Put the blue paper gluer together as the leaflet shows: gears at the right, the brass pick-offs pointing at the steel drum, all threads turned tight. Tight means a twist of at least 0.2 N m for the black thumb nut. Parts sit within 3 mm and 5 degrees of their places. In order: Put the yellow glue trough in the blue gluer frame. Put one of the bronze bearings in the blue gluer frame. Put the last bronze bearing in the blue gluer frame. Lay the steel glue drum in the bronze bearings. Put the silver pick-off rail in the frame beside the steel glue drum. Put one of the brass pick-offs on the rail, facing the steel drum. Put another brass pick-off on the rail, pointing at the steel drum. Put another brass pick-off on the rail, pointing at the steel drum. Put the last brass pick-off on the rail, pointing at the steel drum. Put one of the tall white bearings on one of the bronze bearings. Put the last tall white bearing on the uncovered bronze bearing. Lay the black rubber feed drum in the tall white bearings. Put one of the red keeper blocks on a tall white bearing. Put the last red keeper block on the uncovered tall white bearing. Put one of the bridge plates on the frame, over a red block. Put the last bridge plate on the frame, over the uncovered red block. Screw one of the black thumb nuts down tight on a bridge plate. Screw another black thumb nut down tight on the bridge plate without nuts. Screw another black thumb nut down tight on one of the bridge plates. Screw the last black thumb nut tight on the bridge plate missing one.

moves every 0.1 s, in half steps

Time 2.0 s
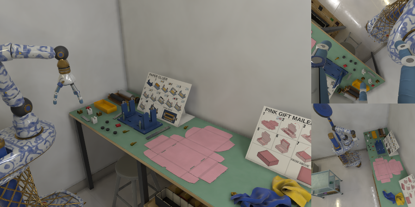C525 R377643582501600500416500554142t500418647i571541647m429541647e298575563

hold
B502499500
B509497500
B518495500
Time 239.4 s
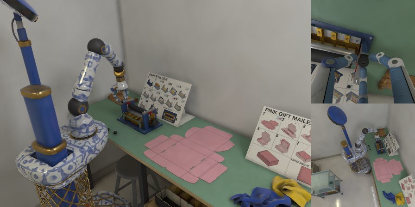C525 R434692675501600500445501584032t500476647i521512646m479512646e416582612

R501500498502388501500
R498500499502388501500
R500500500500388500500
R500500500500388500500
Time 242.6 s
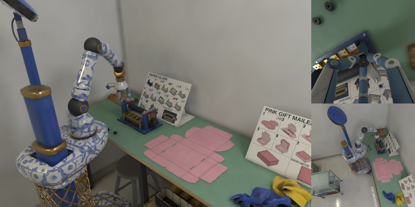C525 R434692675501600500528500596019t500483646i516508646m485509646e411581614

R502498501500614500500e487498505
R502498501500616500500
R502498501500614500500
R502498501501614498500
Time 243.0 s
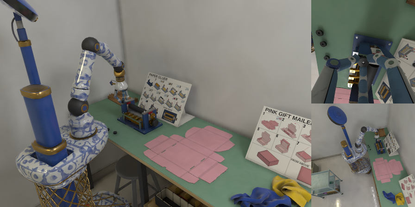C525 R434692675500600500591500542019t500483647i516508646m485509646e408581616

R502498501501616498500
R502498501498616499500
R502498501498614499500
R503498500501614498500
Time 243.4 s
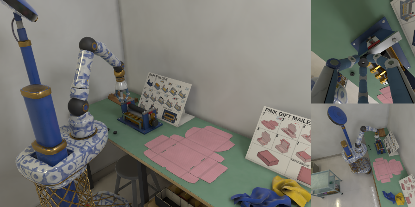C525 R433692675501600499591499459019t500483647i516508646m485509646e403581618

R503498500501616498500
R503498500500616500500
R503498500500614500500
R503496500498614499500e488500506
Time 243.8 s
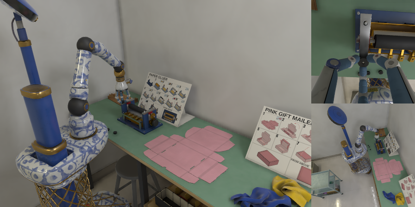C525 R433692676500600500518500402019t500483647i516508646m484509646e400581620

R503498500498614499500
R503498500501608498500
R501496498501568498500m514494493
hold
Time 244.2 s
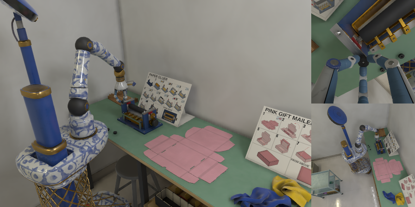C525 R434692676500600500458500409019t500483646i515509646m484509646e397581621

hold
R501498498500500500500
R501498498500498500500t500508497i489495495m510495495
R501498498500488500500t500503499i496498499m504498499
R501498498498474499500t500499500i501500500m499500500
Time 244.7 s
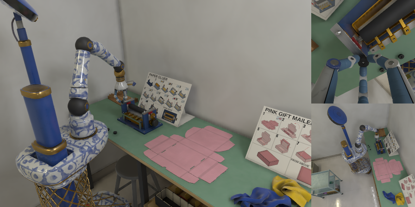C525 R434692676500600500462500408021t500483647i516509647m483510647e397581621

R501498498498456499500t500499500i501500500m499501500
R501500498500438500500t500498499i502501499m499501499
R501500498499416502500t500498499i502501499m499502499
R500500500499398502500t500495500i504502500m497502500
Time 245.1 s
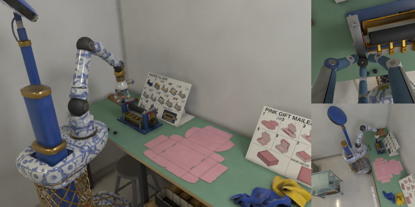C525 R434692675501600499513499401026t500480646i518510646m481511646e399581620

R500502500500390500500t500495500
R500500500502388501500m498501500
R498500499500390503500t500499500
R500500500500390500500
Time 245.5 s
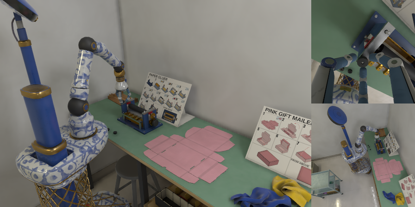C525 R434692675501600500582499443032t500476646i520512647m479512646e403581619

R500500500500390500500
R500500500499390502500
R500500500499390502500
R500500500502390501500
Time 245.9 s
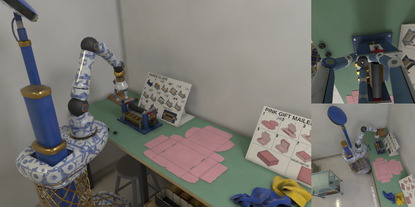C525 R434692676501600500599499512032t500476647i520512647m479512646e406581617

R501500498502390501500
R501500498500390500500
R500500500500390500500e525504489
R500500500499390502500
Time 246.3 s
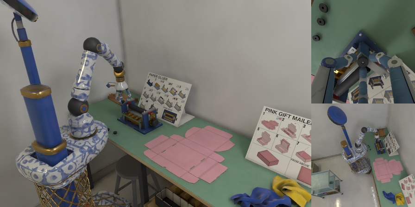C525 R434692675501600501550499586032t500476647i520512647m479512646e410581614

R500500500499390502500
R500500500500390500500
R500500500500388500500
R500500500500390500500
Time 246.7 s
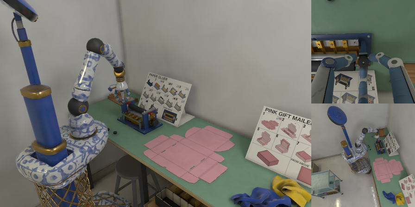C525 R434692675501600500470500595032t500476647i520512647m479512646e415582613

R500500500502390501500
R498500499499390502500
R500498500500390500500
R500498500500390500500
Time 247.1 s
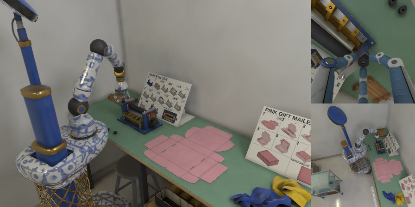C525 R434692676500600500415500552032t500476647i520512647m479512646e419583610

R498500499500390500500
R500500500500396500500
R500500500500434500500
hold
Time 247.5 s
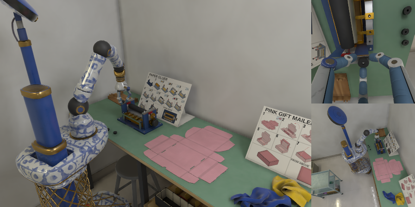C525 R434692675501600500401501484032t500476647i520512647m479512646e424585609

hold
hold
R500500500502510501500t500505500i496498500m504498500
R500500500500520503500
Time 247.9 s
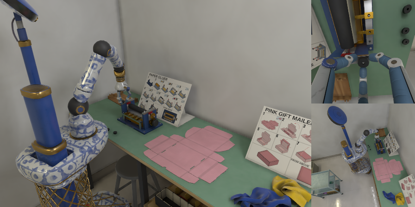C525 R434692675500600500401500489028t500478647i519511647m480512646e424585609

R501500498499530502500t500505500i495497500m504498500
R500500500500542500500t500505500i495497500m504497500
R500500500500568500500t500505500i495497500m504497500
R500500500500592500500t500501500i498499499m500499500
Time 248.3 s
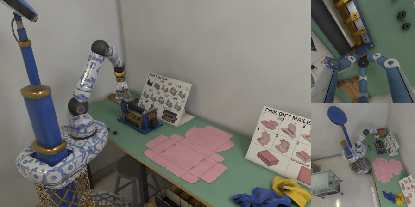C525 R434692675499600500405499530021t500482647i517508648m483510647e422584609

R500500500498602499500t500508496i488495494m510494495e480494508
R500500500498606499500t500515491i478489486m519488487
R502500501500606500500t500521488i472486481m526484482
R502498501500604500500
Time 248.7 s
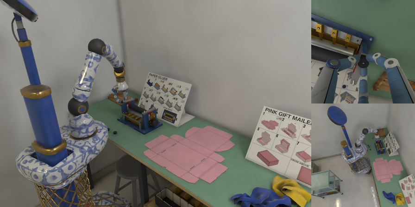C525 R434692675500600501453499588018t500484646i516507646m485510646e417582611

R502498501500604500500
R502498501498602499500i473489482m524484483
R502498501498586499500i472489483m523484484
R502498501501570498500
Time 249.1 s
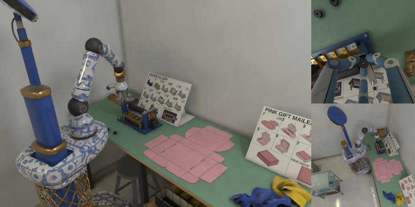C525 R433692675500600500520500598018t500484646i516506646m485510646e413582614

R502498501501560498500
R503498500500558500500
R504498501500558500500i472490483
R503498500500558500500
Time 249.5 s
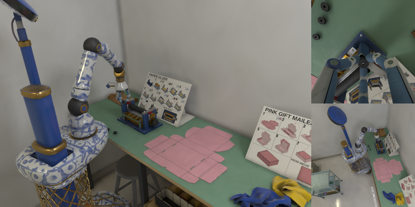C525 R433692675500600500556499583018t500484646i516506646m485510646e410581615

R503498500498558499500
R504498501498558499500
R503498500500558500500i471492482m522483483
R503498500501560498500
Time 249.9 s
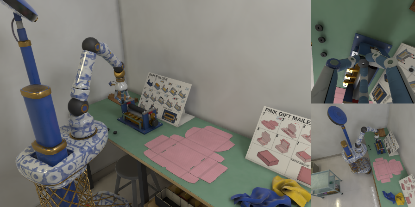C525 R433692675500600500588500547018t500484646i517505646m486511645e408581616

R503498500501560498500i470494482m521481483
R503498500500558500500
R504498501498558499500i468496482m520479484
R504498501498558499500
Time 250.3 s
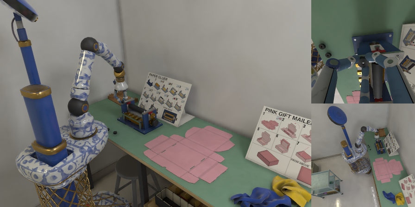C525 R434692675501600500599500511019t500483646i518503646m489513645e406581617

R502498501500544500500i467498482m516476485
R500500500500496500500
Rt501521488i469498483m514473484
Rt501521488i472498484m516472483
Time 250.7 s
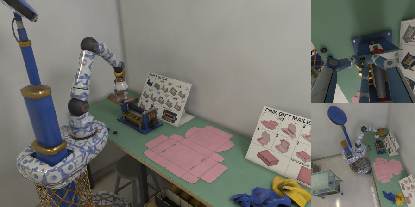C525 R434692676501600500600499502017t500483646i513506645m487513646e405581617

hold
Rt501521488i474496485
Rt501521488m517472482
R500500493500508500500
R500500493500520500500t501521488m516471482
R500500493497526500500
